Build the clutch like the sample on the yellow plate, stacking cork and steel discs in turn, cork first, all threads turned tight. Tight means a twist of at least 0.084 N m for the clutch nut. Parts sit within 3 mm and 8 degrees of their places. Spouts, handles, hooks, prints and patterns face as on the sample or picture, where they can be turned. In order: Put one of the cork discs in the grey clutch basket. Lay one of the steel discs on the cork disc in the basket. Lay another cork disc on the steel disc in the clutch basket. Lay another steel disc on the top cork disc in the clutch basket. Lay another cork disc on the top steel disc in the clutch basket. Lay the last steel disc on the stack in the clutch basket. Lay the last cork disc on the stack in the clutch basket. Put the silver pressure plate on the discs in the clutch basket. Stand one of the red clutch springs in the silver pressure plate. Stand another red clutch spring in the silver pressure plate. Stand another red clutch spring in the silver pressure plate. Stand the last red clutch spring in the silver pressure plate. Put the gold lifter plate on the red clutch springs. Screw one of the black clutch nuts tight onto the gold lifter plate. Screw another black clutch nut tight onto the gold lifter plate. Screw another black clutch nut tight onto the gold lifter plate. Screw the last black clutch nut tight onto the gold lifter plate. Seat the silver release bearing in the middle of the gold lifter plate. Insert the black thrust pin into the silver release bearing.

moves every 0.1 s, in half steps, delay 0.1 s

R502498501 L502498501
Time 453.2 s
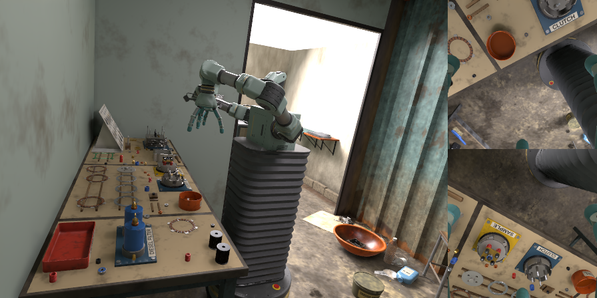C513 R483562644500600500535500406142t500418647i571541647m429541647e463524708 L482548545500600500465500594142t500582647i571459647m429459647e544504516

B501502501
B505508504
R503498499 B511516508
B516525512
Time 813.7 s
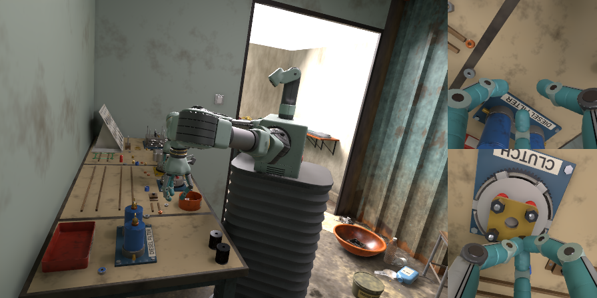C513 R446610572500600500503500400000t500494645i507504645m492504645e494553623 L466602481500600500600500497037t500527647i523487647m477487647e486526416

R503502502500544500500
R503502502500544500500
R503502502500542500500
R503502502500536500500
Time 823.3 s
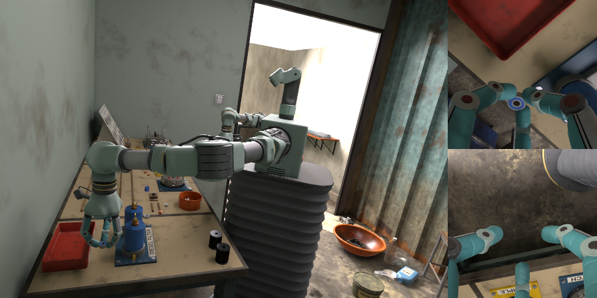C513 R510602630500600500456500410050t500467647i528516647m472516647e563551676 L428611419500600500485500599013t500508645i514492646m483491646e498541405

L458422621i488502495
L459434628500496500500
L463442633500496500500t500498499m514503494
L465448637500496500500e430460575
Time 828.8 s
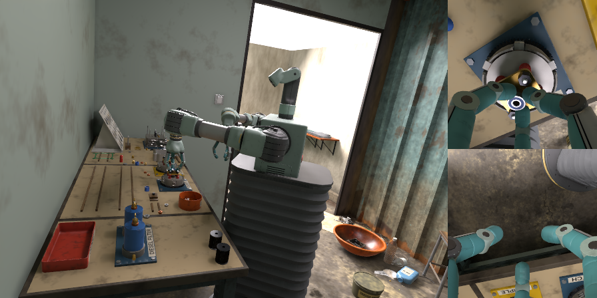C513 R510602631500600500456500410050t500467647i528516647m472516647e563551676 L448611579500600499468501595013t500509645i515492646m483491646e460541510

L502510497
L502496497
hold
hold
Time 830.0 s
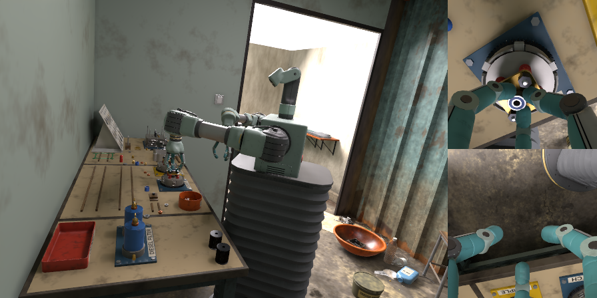C513 R510602631500600500456500410050t500467647i528516647m472516647e563551676 L448611579500600499468501595016t500510646i516492646m482492646e460541510

Lt500503500i502498500m498498500
hold
Lm498498500
hold
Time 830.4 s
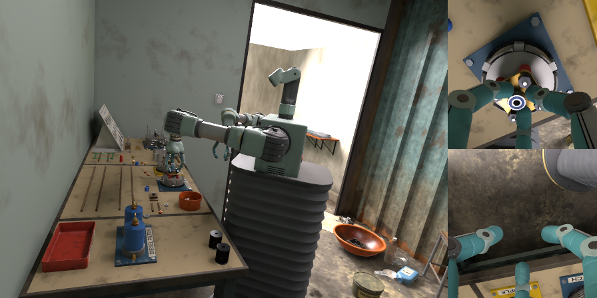C513 R510602631500600500456500410050t500467647i528516647m472516647e563551676 L448611579500600499468501595021t500513646i518490646m480491645e460541510

L501496498
L502492501m498498501
L502488501m498497501
L503486499i499500500m499499501
L502484497t500505500i498501500m502500500
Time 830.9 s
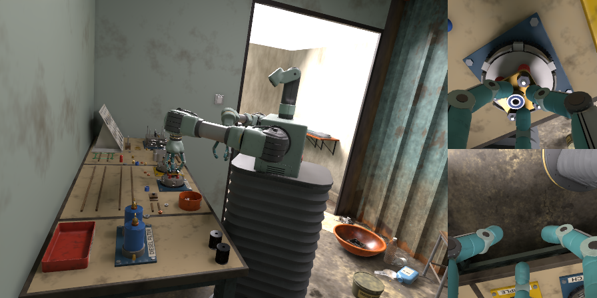C513 R510602631500600500456500410050t500467647i528516647m472516647e563551676 L448610579500600499468501595023t500513646i518490646m479489646e460540510

L503482495t500506500m504502500
L502484492t500505501i499500500
Lt500503501m502501500
hold
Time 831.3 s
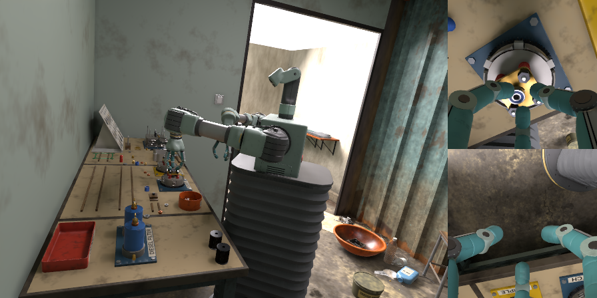C513 R510602631500600500456500410050t500467647i528516647m472516647e563551676 L448608579500600499468501595023t500519646i517490646m482490646e460539510

Lt500498500i499501500m502500500
Lt500495500i497502500m504501500
hold
Lt500495500i497502500m503502500
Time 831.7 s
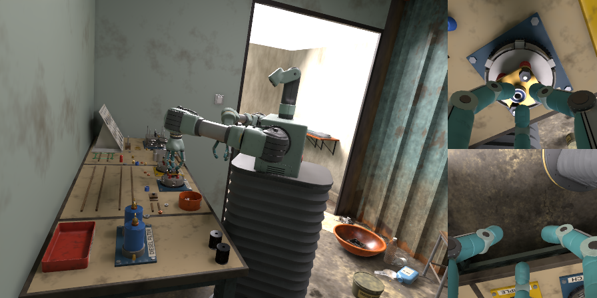C513 R510602631500600500456500410050t500467647i528516647m472516647e563551676 L448608578500600499468501595017t500515646i515492646m485491646e460538510

Lt500495500i497502500m503502500
Lt500495500i497502500m503502500
Lt500495500i497502500m504502500
Lt500495500i496502500m504502500
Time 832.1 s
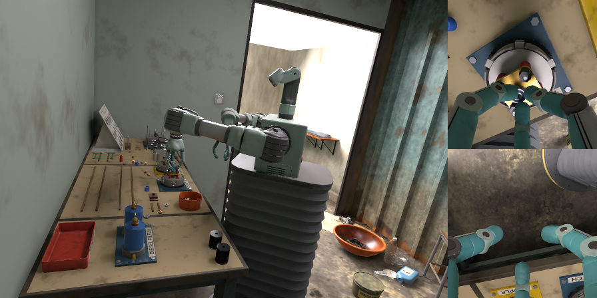C513 R510602631500600500456500410050t500467647i528516647m472516647e563551676 L448608578500600499468501595008t500510647i511494646m488493646e460538510

Lt500495500m504502500
Lt500496500i496502500m504503500
Li496502500m504503500
L503496495i496503500m504503500
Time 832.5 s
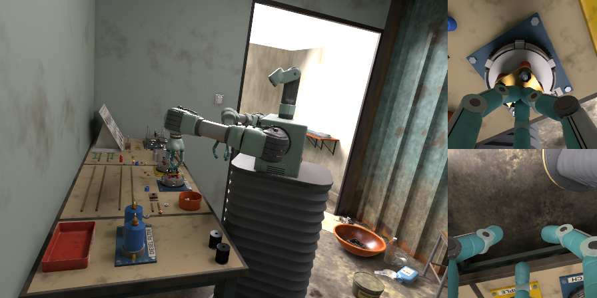C513 R510602631500600500456500410050t500467647i528516647m472516647e563551676 L448608578500600499468501595001t500506647i508495647m492495647e460538510

L504496493m503502499
L505498491t500494498i495503497m506504497
L505498491t500494497i495503496
L505498491
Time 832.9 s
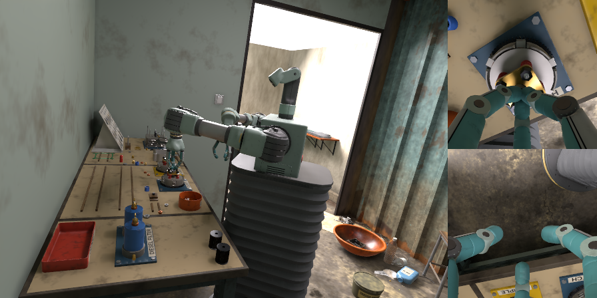C513 R510602631500600500456500410050t500467647i528516647m472516647e563551676 L448608578500600499468501595000t500506648i507495647m493495648e460538509

L505498491
L504502493
L503506495
L502510497m505503497
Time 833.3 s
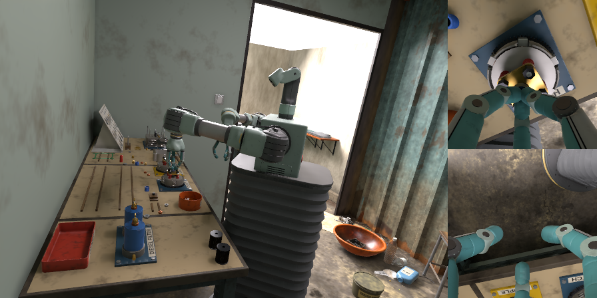C513 R510602631500600500456500410050t500467647i528516647m472516647e563551676 L449608577500600500468501595000t500506647i507495647m493496647e460538508

L502514497t500494497i494504497m506504496
L502518497t500491495i490506494m510506494
L502522497t500489494i488508493m512508493
hold
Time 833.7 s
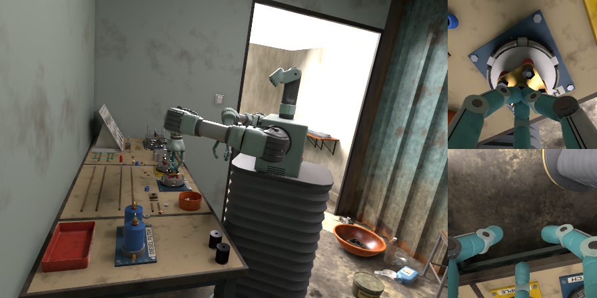C513 R510602631499600500456500410050t500467647i528516647m472516647e563551676 L449608577500600500468500595000t500505647i507496646m494496646e460539508

L502522497
hold
hold
L503524495
L503526495
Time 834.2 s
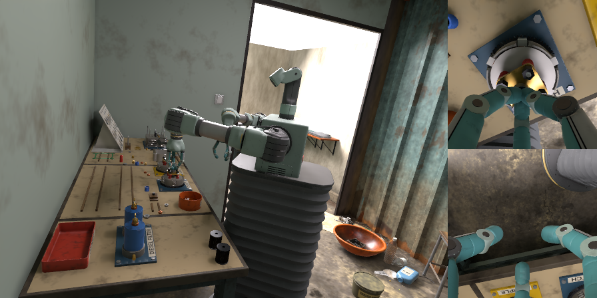C513 R510602631499600500456500410050t500467647i528516647m472516647e563551676 L449608577500600500468500595000t500505647i507496646m494496646e460539509

L503528495
L501532494
L501534494
hold
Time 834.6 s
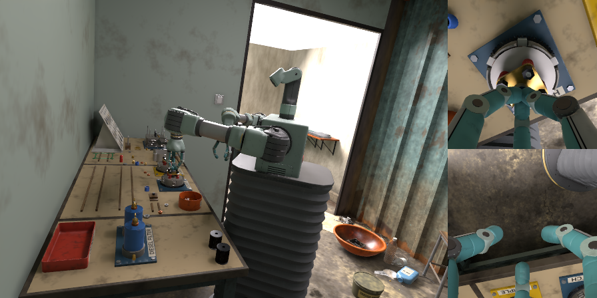C513 R510602631499600500456500410050t500467647i528516647m472516647e563551676 L449609577500600500468500595000t500505647i507497646m494496646e460539509

L501536494
Li489506494m511506494
L501534494t500488494
hold
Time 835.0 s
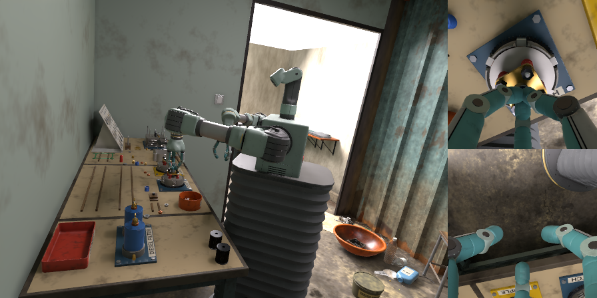C513 R510602631499600500456500410050t500467647i528516647m472516647e563551676 L449609578500600500468500595000t500506647i506498645m494497645e460539509

Li489505495
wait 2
L501536494t500494497i496501499m504501499
L502538492i496500499
L502540492t500495497i497500499
L502542492m504501499
L502544492
Lm503500500
L501544494t500495498
Li497499501
Lt500492496i493502498m507502498
Lt500489494i490504496m510505495
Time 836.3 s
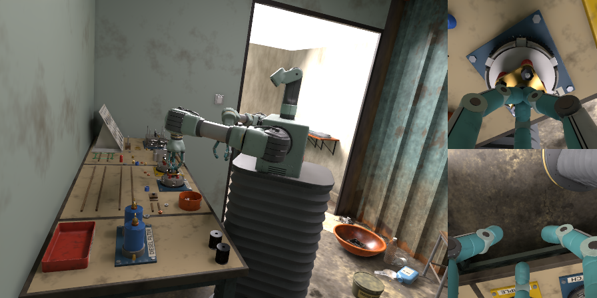C513 R510602631499600500456500410050t500467647i528516647m472516647e562551676 L449609578500600500468500595000t500506647i507497643m494497644e460540509

Lm511505496
Lt500489495i489504496
L501542491
L501534491t500489495i489505496
L501524491t500488495m511506496
L501502491
L501478491i489505496
L501454487t500494496i494502498m506503497
